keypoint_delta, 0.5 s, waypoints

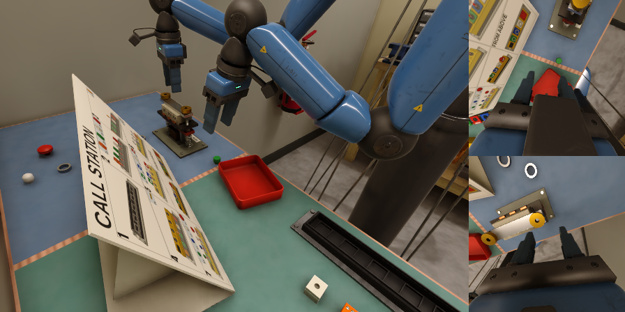R -175 283 734, 0 100 1, -50 0 87, 50. L -25 282 506, -21 97 9, 63 7 77, 50. Base. Camera 440, 3 60 80, 100 -5 0

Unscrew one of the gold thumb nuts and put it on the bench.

R480500473492499495508500503 L500500500 B500500500
